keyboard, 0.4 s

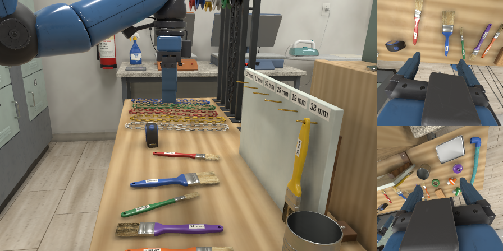R 222 38 247, 0 100 0, 2 0 -100, 94. L -40 151 672, 0 100 0, 2 0 -100, 94. Base. Camera 1166, 0 32 95, 100 -1 0

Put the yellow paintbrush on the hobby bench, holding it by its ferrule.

B -1 0 0.0
